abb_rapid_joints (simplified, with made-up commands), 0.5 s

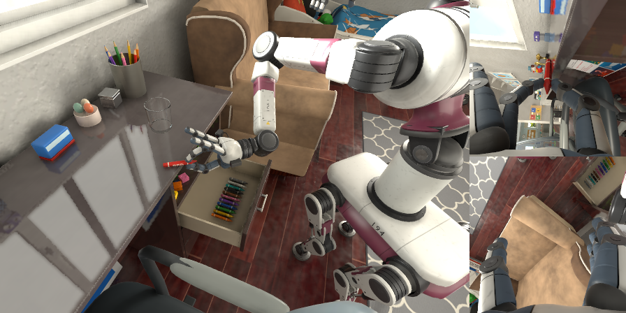R joints 170 2 79 82 138 91 165, 520 76 702, 0 0 -100, 0 100 0, 126, tips 0 -75 145, 23 74 147, 0 74 147, -23 74 147. L joints 111 8 -36 129 59 71 57, 292 669 395, 4 100 0, 0 0 -100, 6, tips 0 12 144, 23 -96 135, 0 -11 145, -23 -97 134. Torso joints 46. Camera -183 797 905, 62 -35 -70, -43 -90 6
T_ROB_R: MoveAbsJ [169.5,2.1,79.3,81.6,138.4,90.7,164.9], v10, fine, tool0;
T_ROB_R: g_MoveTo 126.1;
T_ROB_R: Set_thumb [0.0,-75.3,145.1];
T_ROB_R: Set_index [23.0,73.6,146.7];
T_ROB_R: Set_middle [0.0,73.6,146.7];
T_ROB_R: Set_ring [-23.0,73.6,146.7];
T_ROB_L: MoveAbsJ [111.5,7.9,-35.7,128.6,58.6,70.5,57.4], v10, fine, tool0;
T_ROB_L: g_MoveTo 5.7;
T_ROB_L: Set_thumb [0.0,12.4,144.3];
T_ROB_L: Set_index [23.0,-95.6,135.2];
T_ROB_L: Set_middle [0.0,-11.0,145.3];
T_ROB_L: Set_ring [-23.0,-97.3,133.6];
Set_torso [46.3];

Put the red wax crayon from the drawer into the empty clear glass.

T_ROB_R: MoveAbsJ [169.5,2.2,79.3,81.6,138.4,90.7,165.0], v10, fine, tool0;
T_ROB_L: MoveAbsJ [123.8,6.3,-42.1,135.5,49.2,64.2,55.8], v100, fine, tool0;
T_ROB_L: g_MoveTo 0.0;
T_ROB_L: Set_thumb [0.0,3.1,140.2];
T_ROB_L: Set_index [23.0,-89.7,139.8];
T_ROB_L: Set_middle [0.0,2.4,139.3];
T_ROB_L: Set_ring [-23.0,-85.1,142.0];
